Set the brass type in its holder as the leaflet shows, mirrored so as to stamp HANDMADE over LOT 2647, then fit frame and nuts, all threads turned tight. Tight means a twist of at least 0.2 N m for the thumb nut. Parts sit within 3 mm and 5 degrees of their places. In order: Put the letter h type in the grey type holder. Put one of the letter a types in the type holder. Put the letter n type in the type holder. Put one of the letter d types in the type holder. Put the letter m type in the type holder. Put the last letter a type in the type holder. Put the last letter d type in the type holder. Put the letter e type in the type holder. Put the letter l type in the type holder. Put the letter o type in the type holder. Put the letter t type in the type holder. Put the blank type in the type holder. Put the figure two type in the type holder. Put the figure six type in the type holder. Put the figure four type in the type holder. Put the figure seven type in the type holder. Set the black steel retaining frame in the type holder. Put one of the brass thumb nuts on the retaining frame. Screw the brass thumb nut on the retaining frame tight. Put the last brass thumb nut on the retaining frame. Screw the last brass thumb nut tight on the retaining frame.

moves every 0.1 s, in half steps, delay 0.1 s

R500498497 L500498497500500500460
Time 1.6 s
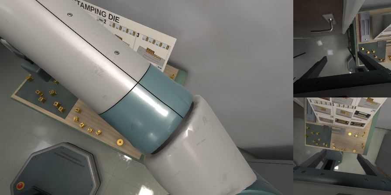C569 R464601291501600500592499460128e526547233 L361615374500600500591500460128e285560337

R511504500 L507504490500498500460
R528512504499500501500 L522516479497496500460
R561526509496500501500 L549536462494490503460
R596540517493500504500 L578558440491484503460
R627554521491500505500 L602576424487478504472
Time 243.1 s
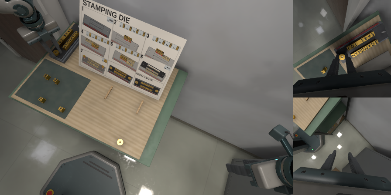C569 R585631241500600500598500518050e588575156 L411668362500600500587500550023e339572326

L499500501500658500500
L500500500500658500500
L500500500500658500500e504502501
L500500500500658500500
L500500500503658500500
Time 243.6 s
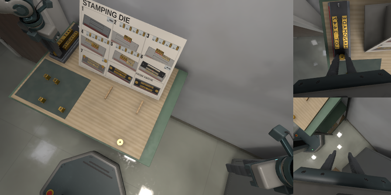C569 R585631241500600500598500518050e588575156 L411668362500600500585500447023e338572326

L500500500501658499500e501508501
L500500500501658499500
L500500500501658499500e506502503
L500500500501658499500
L500500500501658499500
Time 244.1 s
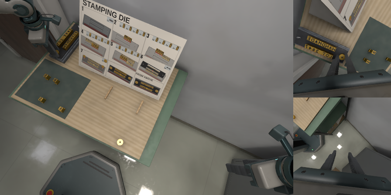C569 R585631241500600500598500518050e588575156 L411668362500600500493500400023e338573326

L500500500501656499500e506506503
L500500500501656499500
L501500499501658499500
L501500499501658499500e506504503
L500500497500658500500
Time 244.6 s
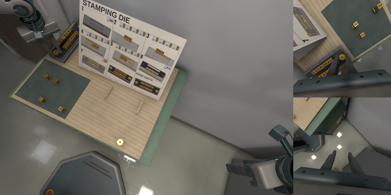C569 R585631241500600500598500518050e588575156 L411668362500600500409500458023e338574326

L500500497500658500500
L500500497500658500500e500504500
L499500499500658500500
L499500499500650500500
L499500499500610500500e506504503
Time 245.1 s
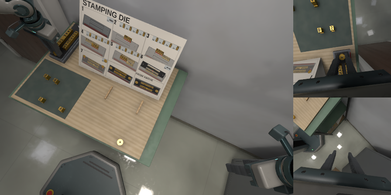C569 R585631241500600500598500518050e588575156 L411668362500600500414500551023e338575326

hold
hold
L499500499500510500500
hold
hold
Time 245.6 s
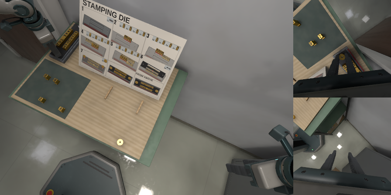C569 R585631241500600500598500518050e588574156 L411668362500600500439500580023e338575326

hold
L499500499500452500510
L499500499500404500509e504498501
L499500499500364500500
L499498499501350499500e504496501
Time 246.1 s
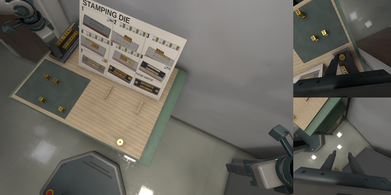C569 R585631241500600500598500518050e588574156 L411669362500600500420500559032e338575326

L499496499500344500500
L499498499500344500500e504498501
L499498499500342500500
L499498499500342500500e504496501
L499498499500342500500
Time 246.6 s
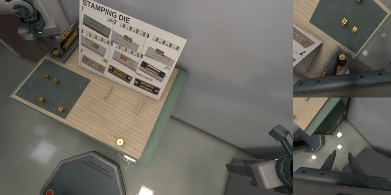C569 R585631241500600500598500518050e588575156 L411668362500600500409500459032e338574326

L499498499500342500500e509494503
L499498499500344500500
L499498499500344500500e509494503
L499498499500342500500
L499498499500342500500e509494503
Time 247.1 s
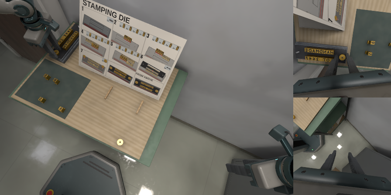C569 R585631241500600500598500518050e588575156 L411668362500600500504500400032e338573326

L497500497500342500500
L499498499501342499500
L499498499501342499500e504496501
L499498499500342500500
L499498499499344499500e509492503
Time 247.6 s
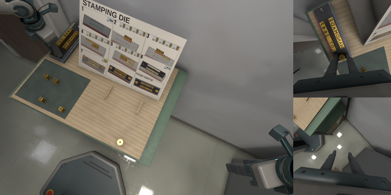C569 R585631241500600500598500518050e588575156 L411668362500600501585500447032e338573326

L499500499499344499500
L499500499499342499500
L497498497500342500500e504498501
L497498497500342500500
L499498499500342500500e509494503
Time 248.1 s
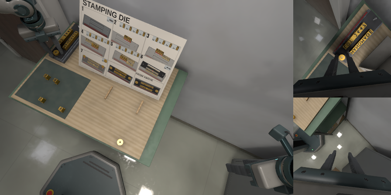C569 R585631241500600500598500518050e588575156 L411668362500600500587500549032e339572327

L499498499501342499500
L499498499501350499500e509492503
L499498499500390500500
L499498499500444500468
L499498499500522500500
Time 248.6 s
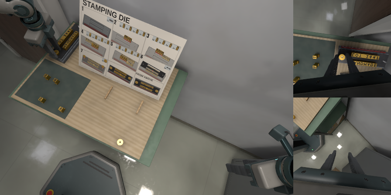C569 R585631241500600500598500518050e588575156 L411668362500600500508500600024e339570327

L499498499501586499500
L499498499500628500500e500504500
L497500500500648500500
L497500500500654500500
L497500500500656500500e501508501
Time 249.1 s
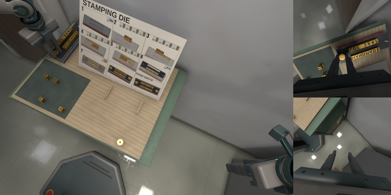C569 R585631241500600500598500518050e588575156 L411668362500600500567500574023e339571326

L499500501500658500500
L499500501500658500500e504500501
L499500501500658500500
L500500500500658500500
L500500500501658499500e506504503
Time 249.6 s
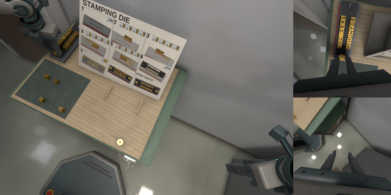C569 R585631241500600500598500518050e588575156 L411668362500600500597500476023e339572326

L500500500501658499500
L500500500501658499500
L500500500501658499500e501508501
L500500500501658499500
L500500500501658499500e506504503
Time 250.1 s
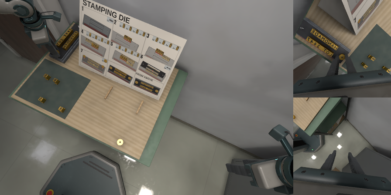C569 R585631241500600500598500518050e588575156 L411668362500600500514500401023e338573326

L500500500501658499500
L500500500501654499500
L501500499500634500500e506506503
L501500499500608500500
L500500500500572500500
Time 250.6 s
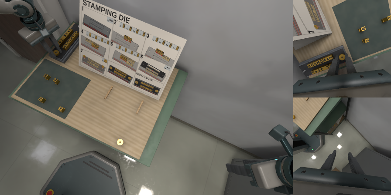C569 R585631241500600500598500518050e588575156 L411668362500600500427500431023e338574326

hold
hold
L500500500501508499500
hold
hold
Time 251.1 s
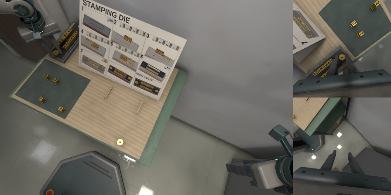C569 R585631241500600500598500518050e588574156 L411668362500600500417500444024e338575326

L499500499501502499510
L499500499501502499508
hold
hold
L499494499
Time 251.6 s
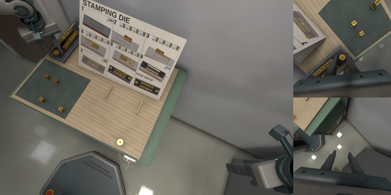C569 R585631241500600500598500518050e588574156 L411669362500600500416500445032e338575326

L499480499
L501466496
L511460483499494499500
L526464464499488499500e511478502
L549468433494478497500e524476506
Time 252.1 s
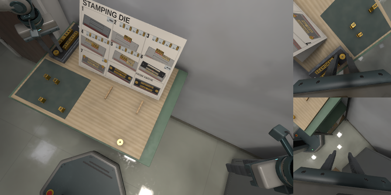C569 R585631241500600500598500518050e588574156 L412664361501600500417501444032e337573326

L570474407493468496506
L587480387491462495500
L595486375491458492500
L600492369491456492500e557494518
L600496366493456490500e563494518
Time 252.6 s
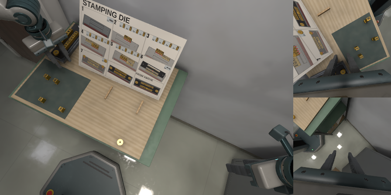C569 R586631241500600500598500518050e588575156 L427660342504600497432501427038e342570328

L600496366493454490500e573496519
L600498366491454489500e580498517
L600498366493454488500
L600498366493454488500
L602498365494456489500
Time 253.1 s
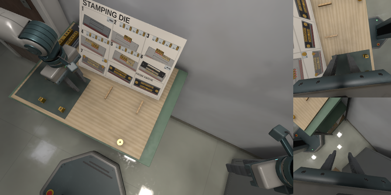C569 R586631241500600500598500518050e588575156 L448660316512599495458501409038e357568331

L600498366494456489500
L602498365495454487500
L600500366495454487500e641514498
L600502366497454486500
L600508366498454487500
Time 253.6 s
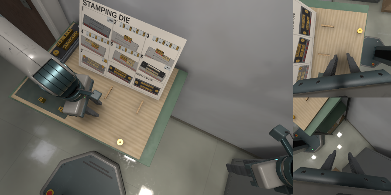C569 R586631241500600500598500518050e588575156 L468660290521598498487501401038e381570333

L598516369498456487500
L594524377500458486500
L577532397500466489500
L558536420500474492500
L535528451500484494500
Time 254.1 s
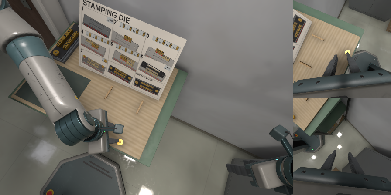C569 R586631241500600500598500518050e589575156 L487664267527596505515501401038e413578327

hold
L504506490500496497500
hold
hold
hold
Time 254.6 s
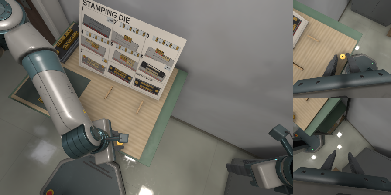C569 R585631241500600500598500518050e589574156 L490667262529596506521500402038e421584324

hold
hold
hold
L494498500
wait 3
L497498500
